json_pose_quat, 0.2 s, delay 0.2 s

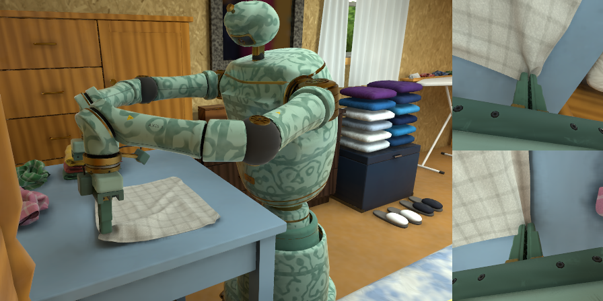R 638 -16 858, 7 3 -100, 100 1 7, 2. L 665 234 861, 8 1 -100, -4 100 0, 2. Base. Camera 748 876 1204, -47 -83 -30, -87 50 -1
{"right": {"position": [0.638, -0.016, 0.858], "rotation": [0.016, 0.701, 0.712, 0.034], "gripper": 0.002}, "left": {"position": [0.665, 0.234, 0.861], "rotation": [0.039, -0.020, 0.999, 0.002], "gripper": 0.002}, "base": [0.000, 0.000, 0.000]}

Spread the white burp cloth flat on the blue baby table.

{"right": {"position": [0.654, -0.015, 0.839], "rotation": [0.008, 0.702, 0.712, 0.014], "gripper": 0.000}, "left": {"position": [0.684, 0.234, 0.840], "rotation": [0.026, -0.019, 0.999, 0.002], "gripper": 0.000}}
